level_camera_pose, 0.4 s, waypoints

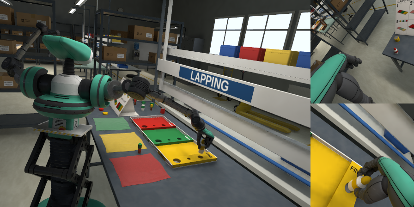R 335 545 1118, -1 100 1, 91 0 40, 22, tips 15 26 125, 25 65 125, 6 63 125, -10 43 56, -22 42 51. L -763 180 1666, 0 100 0, -9 0 -100, 96, tips 15 12 123, 21 -106 124, 4 -106 125, -13 -107 122, -28 -104 102. Base. Camera 1491, 3 27 96, 99 -11 0
R584636530499600501591500540022t500500500i500500500m500500500r500500500l500500500 L309545666500600500491500400096t500500500i500500500m500500500r500500500l500500500 B500500500

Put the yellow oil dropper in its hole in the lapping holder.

R584639529499600501591500540007t502512497i498492498m501496498
